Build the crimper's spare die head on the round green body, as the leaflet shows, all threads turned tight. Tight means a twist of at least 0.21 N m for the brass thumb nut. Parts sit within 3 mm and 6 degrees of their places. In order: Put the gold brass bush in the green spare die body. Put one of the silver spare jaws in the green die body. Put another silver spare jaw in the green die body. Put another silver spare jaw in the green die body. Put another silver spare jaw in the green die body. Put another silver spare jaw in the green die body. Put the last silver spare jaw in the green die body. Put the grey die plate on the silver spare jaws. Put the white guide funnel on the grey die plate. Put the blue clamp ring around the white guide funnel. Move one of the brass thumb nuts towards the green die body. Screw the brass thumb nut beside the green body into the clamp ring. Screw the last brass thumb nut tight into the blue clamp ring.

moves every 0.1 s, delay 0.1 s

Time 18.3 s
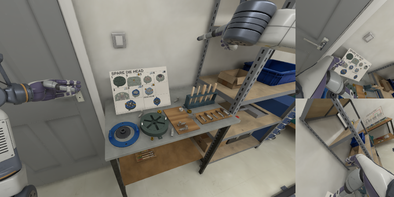C534 R565515374472530591596501529096t515488623i521606624m504606625r487607622l472604602e619519276 L426557350589525538543476413096t515512623i521394624m504394625r487393622l472396602e403611268 E483534

hold
Rm500498500
Ri498500500m500481499r500489501l500498501
Ri496500500m500456485r500458494l502476507
Ri495500500m502444462r502436467l506446496
Rm502457456r503448447l507438468
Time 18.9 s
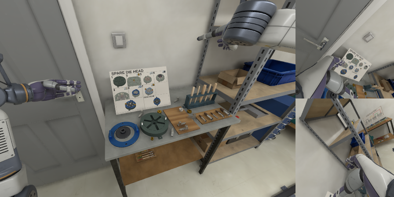C534 R565515374472530591596501529087t515488623i518605624m504574618r487579621l473591608e619519276 L426557350589525538543476413096t515512623i521394624m504394625r487393622l472396602e403611268 E483534

Ri498500500m502481468r502475456l504461454
Rl501488464
Rm500499494l500500483
Rt500501500i499499500m500500495r500501495l501500494
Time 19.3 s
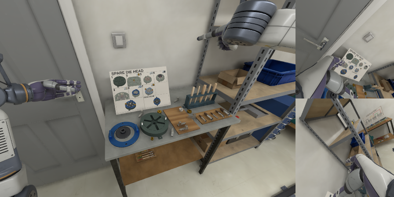C534 R565515374472530591596501529072t515488623i516605624m506544579r490539571l478539564e619519276 L426557350589525538543476413096t515512623i521394624m504394625r487393622l472396602e403611268 E483534

R502505496496503501500t500511501i499489501
R504514490491509502500t500512501
R506524483486513503500t500515501i500485501
R506532479484515503500t500513500i500487500
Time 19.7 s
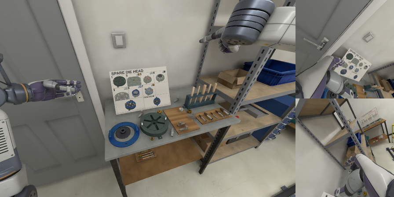C534 R566519371478536590597505522056t515498624i515595625m506544574r490540567l479539560e618517276 L426557350589525538543476413096t515512623i521394624m504394625r487393622l472396602e403611268 E483534

R507538477483516502500t500513500i500487500
R507544475483516502500t500513500i500489500
R506548474484516501500t500510500i501492500m500500499r500500498l500500499e488484500
R506549473486515501500t500503500i500496500m501500500r500500499l500501500e484479496
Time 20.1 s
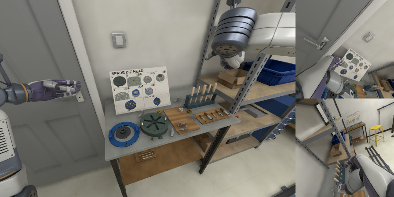C534 R569535361495555583599511499033t515514624i515579625m506544574r490540567l479539560e614512277 L426557350589525538543476413096t515512623i521394624m504394625r487393622l472396602e403611268 E483534

R506548473488515500500t500498500i500499500l500501500e484480498
R506548472489515501500t501509499i501488499m500500499r500500499l500500499e483482501
R508549471489516501500t500499500i500499500m499500500r500500501l500499500e484487507
R509548471490518501500t500508499i500493499m500500499r500500499l500500499
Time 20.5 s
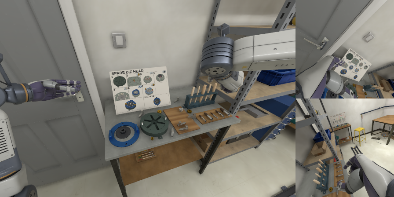C534 R572555350510568573597510477024t516519624i516571625m506544574r490540565l478539559e608505276 L426557350589525538543476413096t515512623i521394624m504394625r487393622l472396602e403611268 E483534

R511546469490520501500t499497500i499506500m500500501r500500501l501500501
R512543468489523501500
R515540466489527502500
R516536467489530503500
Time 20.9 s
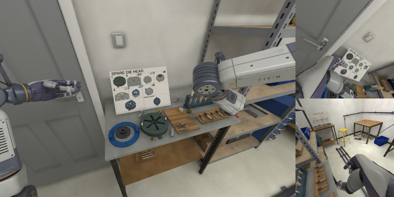C534 R577573337528577557586506449026t515518624i515575625m506544574r490540566l479539560e603504282 L426557350589525538543476413096t515512623i521394624m504394625r487393622l472396602e403611268 E483534

R517529469490530503500
R517523473490528503500e499503505
R515516478492524503500e498499500
R512511483493520503500e501500499
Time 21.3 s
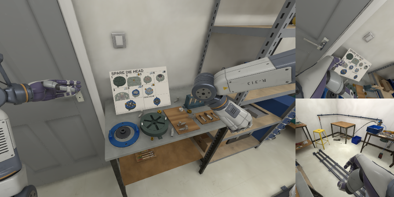C534 R585585324543584532559500419028t515517624i515576625m506544574r490540566l479539560e603506287 L426557350589525538543476413096t515512623i521394624m504394625r487393622l472396602e403611268 E483534

R507506489496513502500e505504499
R504503495498506501500e504503500
hold
R500500500
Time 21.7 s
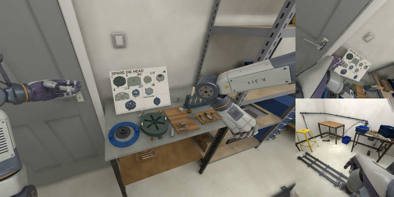C534 R587587319545587521546498411028t515517624i515576625m506544574r490540566l479539560e603507287 L426557350589525538543476413096t515512623i521394624m504394625r487393622l472396602e403611268 E483534

hold
B500499500
B500493500
B500481500
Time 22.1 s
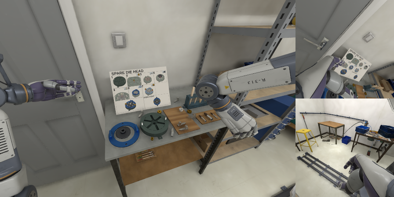C534 R587587320545586521546498411028t515517624i515576625m506544574r490540566l479539560e604507287 L426557350589525538543476413096t515512623i521394624m504394625r487393622l472396602e403611268 E483534

B500468500
B500457500
B500447501
B500440501
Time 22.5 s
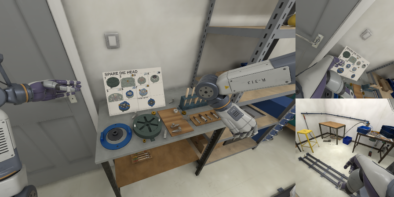C534 R587587320546586521546498411028t515517624i515576625m506544574r490540566l479539560e601507286 L426557350589525538543476413096t515512623i521394624m504394625r487393622l472396602e401611268 E483534

B500435501
B500434500
B500434500
B500438501
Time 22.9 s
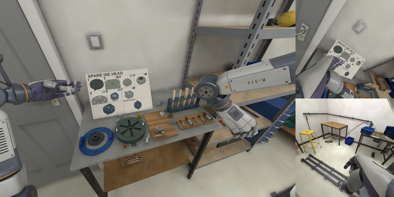C534 R587587320545586521546498411028t515517624i515576625m506544574r490540566l479539560e600507286 L426557350589525538543476413096t515512623i521394624m504394625r487393622l472396602e400611267 E483534

B500444501
B500453500
B500463500
B500475500
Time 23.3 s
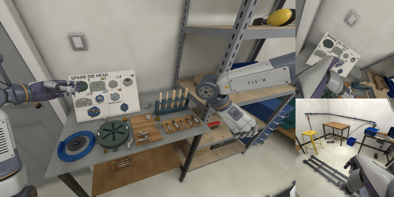C535 R587587320545587521546498411028t515517624i515576625m506544574r490540566l479539560e601507286 L426557350589525538543476413096t515512623i521394624m504394625r487393622l472396602e401611267 E483534

B500487500
hold
hold
hold
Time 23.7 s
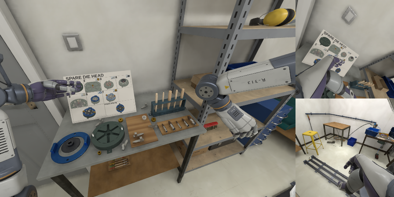C534 R587587320545587521546498411028t515517624i515576625m506544574r490540566l479539560e603507287 L426557350589525538543476413096t515512623i521394624m504394625r487393622l472396602e403611268 E483534

hold
hold
hold
hold
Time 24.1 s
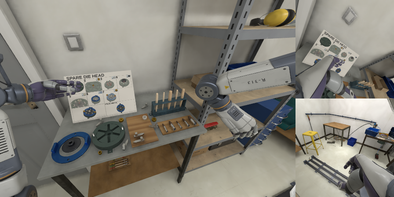C534 R587587320545587521546498411028t515517624i515576625m506544574r490540566l479539560e603507287 L426557350589525538543476413096t515512623i521394624m504394625r487393622l472396602e403611268 E483534

hold
E504502
E522512
E548525
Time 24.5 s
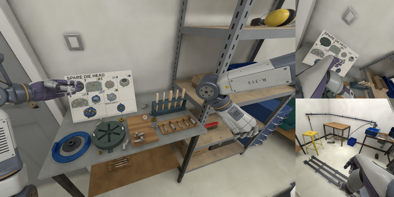C535 R588587319546586521546498411028t515517624i515576625m506544574r490540566l479539560e604507286 L427557350590525537543476413096t515512623i521394624m504394625r487393622l472396602e404611269 E483534

E567535
E565534
E544523
hold
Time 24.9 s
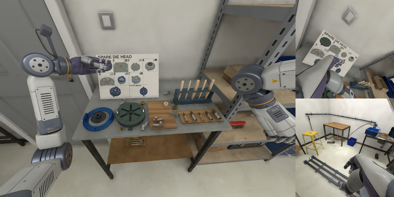C542 R608584295549586510523498403028t515517624i515576625m506544574r490540566l479539560e616504259 L460554365596525514520476405096t515512623i521394624m504394625r487393622l472396602e417608291 E497542

hold
hold
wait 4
Li499500500m500510500r500504501
Li497500500m500534493r500524499l501512505
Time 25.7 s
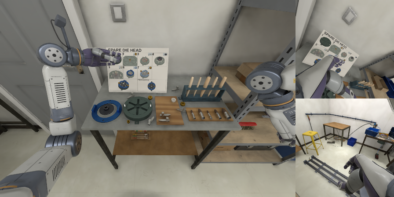C543 R611583290550587507518498402028t515517624i515576625m506544574r490540566l479539560e617503254 L467553367596525509516476404096t515512623i521394624m504394625r487393622l472396602e420607296 E500543

Li495500500m501555471r501558481l505543504
Li495500500m502550457r502560455l507563481
Lm502528461r502539450l505551457
Lm501509479r502512466l503524457
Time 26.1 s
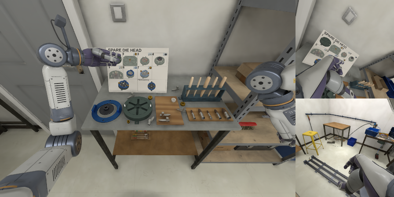C543 R611583290550587507518498402028t515517624i515576625m506544574r490540566l479539560e617503254 L467553367596525509516476404075t515512623i517395624m505448600r488448604l476438606e420607296 E500543

Lm501502492r501501488
Lm500500494l500499491
Lt500499501i500502501r500500496l500499496
L500507497500499502500t500488502i500517502m500500497l500499497
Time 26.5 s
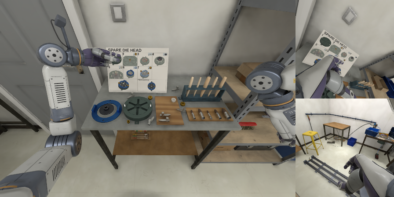C543 R611583290550587507518498402028t515517624i515576625m506544574r490540566l479539560e617503254 L467553367596525510516476404072t515512623i515395624m506457577r490460570l479462563e420607296 E500543

L501517492499497504500t500488501
L502530487498495508500t500486501i500513500
L502539483497493511500t500492500i500509499
L503548479496490515500i500511500
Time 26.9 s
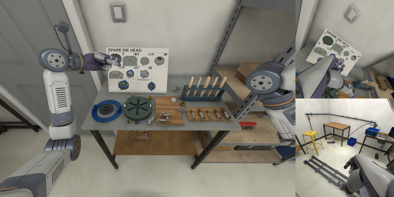C543 R611583290550587507518498402028t515517624i515576625m506544574r490540566l479539560e617503254 L467559364594530513520476405052t515501626i515411626m506456574r490460567l478461560e419611292 E500543

L504553476495487518500t500498498i500512500
L505556475495485521500t500492499i500512500
L506557475494485523500t500489500i500511500
L506558475494485524500t500488500i500505500
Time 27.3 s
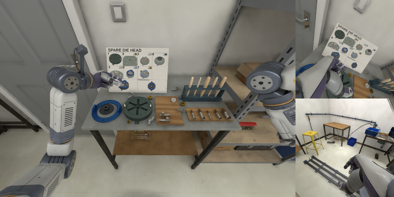C543 R611583290550587507518498402028t515517624i515576625m506544574r490540566l479539560e617503254 L468580356581552525542478412038t515494624i515425625m506456574r490460567l478461560e415620281 E500543

L506557475494485523500t500489500i500505500
L506555476494485522500t500490500
L505552478495487520500t500497500i500501500
L505546481496489516500t500493499i501510498m500500499r500499498l501500499
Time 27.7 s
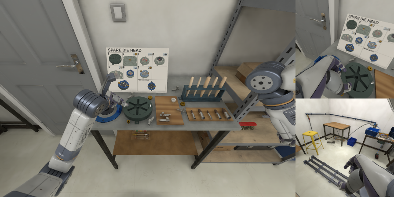C543 R611583290550587507518498402028t515517624i515576625m506544574r490540566l479539560e617503254 L469604346554576535564489424021t515480624i515432625m506457574r490460567l478461560e414625273 E500543

L504541484496492512500t500496500i500501500m500500501r500500499l501500500e502508487
L503533487497494509500t500498500e501505490
L502525491498496506500t500492499i500505499m500500499r500500499l500500499
L501516494499498504500t499499500i499498500m499500500r500500501l500500501
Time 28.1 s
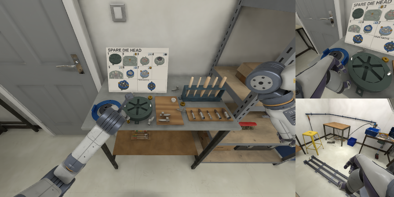C543 R611583290550587507518498402028t515517624i515576625m506544574r490540566l479539560e617503254 L470621339535586537574498433014t515475624i516435625m506457574r490460566l479461559e415628267 E500543

Lm499500500
Lt500503501m500500501r500500501l500500501
L500500500
hold
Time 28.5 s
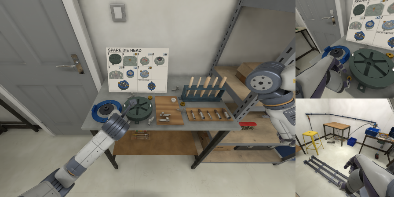C543 R611583290550587507518498402028t515517624i515576625m506544574r490540566l479539560e617503254 L470625338531588537576500435014t515474624i515434625m506456574r490460567l479461560e415629266 E500543

L501501500
L504505502
L506509504
L505511503
L502511502
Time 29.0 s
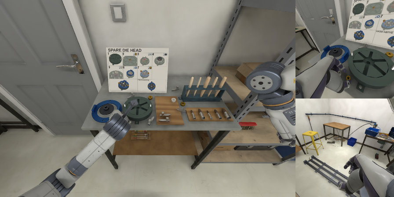C543 R611583290550587507518498402028t515517624i515576625m506544574r490540566l479539560e617503254 L471627338531588536576500435014t515474625i515433625m506456575r490460567l479461560e416629265 E500543

L500509500
L499506500500499500500
L500503500
hold
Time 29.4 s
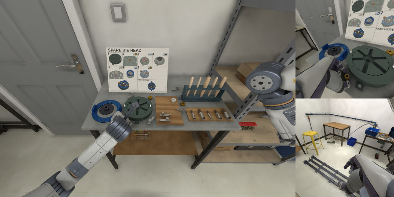C543 R611583290550586507518498402028t515517624i515576625m506544574r490540566l479539560e617503254 L471631339531588537576500435014t515474625i515433625m506456575r490460567l479461560e416630264 E500543

hold
Lt500493500i500504500
hold
Li500504500
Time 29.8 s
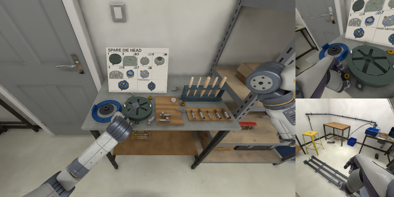C543 R611583290550587507518498402028t515517624i515576625m506544574r490540566l479539560e617503254 L471631339531588537576500435011t515471625i515435625m506457574r490460567l479461560e416630264 E500543

Lt500494499i501504500
Lt500495499i501504500
Lt500495500i501505500
Lt500498499i500503499r500500499
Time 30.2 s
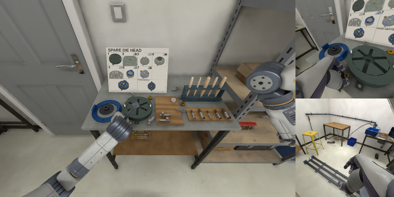C543 R611583290550587507518498402028t515517624i515576625m506544574r490540566l479539560e617503254 L471631339531588537576500435003t515466624i516438626m506457574r490460567l479461560e416630264 E500543

Lt501494498i501507498m500500497r500500497l500500498
Lt501491496i501509496l501500497
Lm500500497r500500497
Lt501490497i501509497m500500497r500500497l501499497
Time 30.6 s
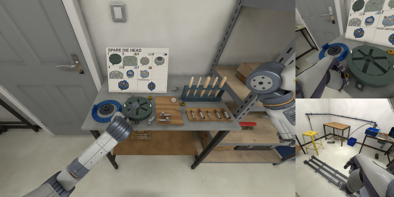C543 R611583290550587507518498402028t515517624i515576625m506544574r490540566l479539560e617503254 L471631339531588537576500435002t515465624i516440625m506456572r490460564l479461558e416630264 E500543

Lm500500497r500500497
Lm500500497r500500497l500500498
Lm500500497r500500497l500500498
L500495500
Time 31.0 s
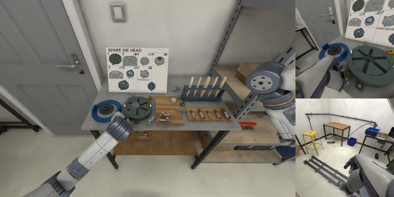C543 R611583290550587507518498402028t515517624i515576625m506544574r490540566l479539560e617503254 L471631339531588537576500435002t515465624i516439625m507456569r490460561l479460555e416630264 E500543

L500486501m500500497r500499497l500499498
L502475504500498500500e509494519
L505467508500496500500m500500497l500499498e516491529
L510467519500494500500
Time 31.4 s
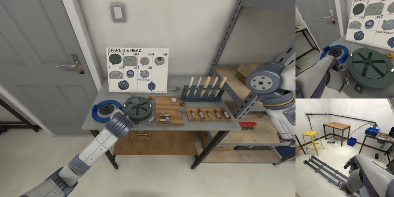C543 R611583290550586507518498402028t515517624i515576625m506544574r490540566l479539560e617503254 L472624340530588537577500436002t515465624i516439625m507456566r490459558l479459553e418629267 E500543

L517473533500493500500m500499498r499499499
L521485541500493500500
L522496542500493500500
L518507536500494500500i502510497m500500499r500498499l500499499e523489519
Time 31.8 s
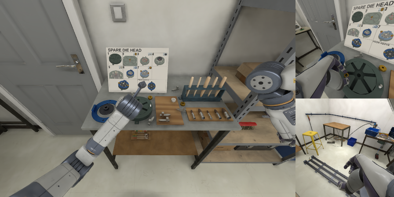C543 R611583290550586507518498402028t515517624i515576625m506544574r490540566l479539560e617503254 L478615353527588540583500444003t515465624i516439625m507455563r490459557l478459552e430624281 E500543

L514514528500495500500
L508518518
L504518508501498500500
L501513502
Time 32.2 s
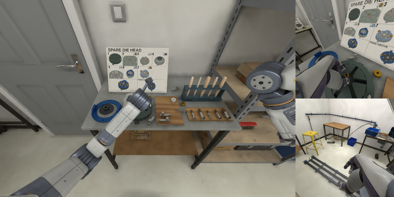C544 R611583290550586507518498402028t515517624i515576625m506544574r490540566l479539560e617503254 L483620363525588541586500449003t515465624i516439625m507455563r490457556l478458551e437621286 E500543

L500506500
L500502500
hold
hold
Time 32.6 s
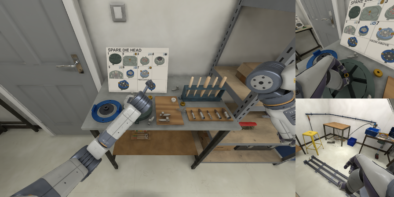C543 R611583290550587507518498402028t515517624i515576625m506544574r490540566l479539560e617503254 L484623363524588542586500449003t515465624i516439625m507455563r490457556l478458551e437622285 E500543

L501504499
L502508498
L502509498
L501506500
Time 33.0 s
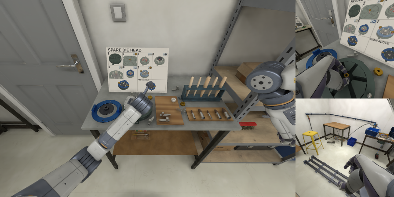C543 R611583290550587507518498402028t515517624i515576625m506544574r490540566l479539560e617503254 L484625363524588541586500449003t515465624i516439625m507455563r490457556l478458551e438623284 E500543

L500505501
L500504500
hold
hold
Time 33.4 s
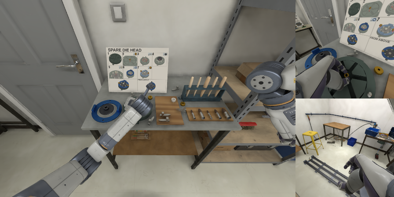C543 R611583290550587507518498402028t515517624i515576625m506544574r490540566l479539560e617503254 L484627363524588542586500449002t516465624i516439625m507455563r490457556l478458551e437624283 E500543

hold
L501501499
L502501499
hold
